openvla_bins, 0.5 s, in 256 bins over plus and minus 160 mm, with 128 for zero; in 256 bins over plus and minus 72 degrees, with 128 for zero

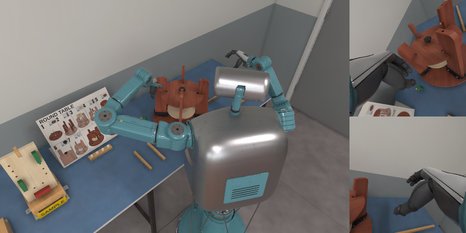R 327 -320 1539, -60 31 73, -13 -95 29, 81, tips 15 -2 124, 21 95 126, 4 94 125. L -118 -121 1427, 2 71 70, -12 70 -71, 21, tips 15 -29 124, 21 -65 126, 4 -64 126. Base. Camera 1216, 2 -72 -70

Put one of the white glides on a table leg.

128 128 128 128 128 128 215 128 128 128 128 128 128 128 128 128 53 184 131 126 102 103 54 128 128 128 128 128 128 128 128 128 128 128 128
